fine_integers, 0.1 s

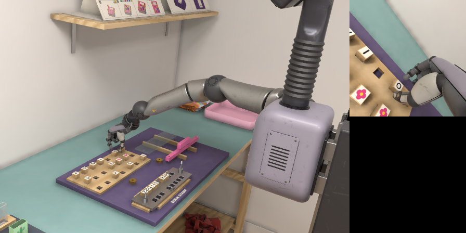R 692 -205 60, 0 0 -100, 100 -1 0, 16, tips 12 19 104, 13 60 105, 6 37 62, -8 34 55. Base. Camera -90 898 726, 41 -84 -36, -87 -48 11
69239,-20476,5953,22281,22148,14,1631,1225,1927,10429,1291,5967,10526,561,3668,6244,-830,3365,5515,0,0,0

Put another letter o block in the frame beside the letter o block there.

69238,-20477,5222,22288,22135,14,1648,1241,1944,10430,1200,5923,10521,560,3672,6258,-832,3364,5524,-13,-8,2
